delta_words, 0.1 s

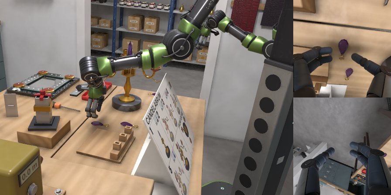R 342 347 1683, -24 91 33, 3 35 -94, 38, tips 0 -28 146, 12 27 146, -12 27 146. L -170 550 1052, 0 100 0, 20 0 98, 42, tips 0 30 130, 12 -29 131, -12 -29 131. Base. Camera 602, 3 39 92, 100 -9 0

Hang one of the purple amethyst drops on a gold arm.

R left 1 tipaway 0 close 1t500501500i500500500m500500500 L left 1 down 22 away 2 cw 1 tipleft 1t500500500i500500500m500500500 B500500500
